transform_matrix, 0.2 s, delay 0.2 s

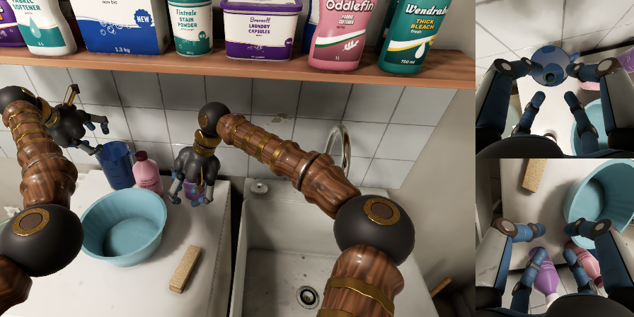R 792 -135 1111, -3 34 -94, 65 72 24, 50, tips 0 -35 179, 35 0 179, 0 35 179, -35 0 179. L 996 194 1178, 58 -18 -79, 28 -87 41, 58, tips 0 39 179, 40 0 179, 0 -39 179, -39 0 179. Camera 236 -269 1740, 75 -3 -66, -3 -100 1
right matrix: -0.757 0.653 -0.026 0.792 0.607 0.718 0.342 -0.135 0.242 0.243 -0.939 1.111; gripper: 0.050; thumb: 0.000 -0.035 0.179; index: 0.035 0.000 0.179; middle: 0.000 0.035 0.179; ring: -0.035 0.000 0.179
left matrix: 0.762 0.282 0.583 0.996 0.461 -0.868 -0.183 0.194 0.454 0.408 -0.792 1.178; gripper: 0.058; thumb: 0.000 0.039 0.179; index: 0.040 0.000 0.179; middle: 0.000 -0.039 0.179; ring: -0.039 0.000 0.179

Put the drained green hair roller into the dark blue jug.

done
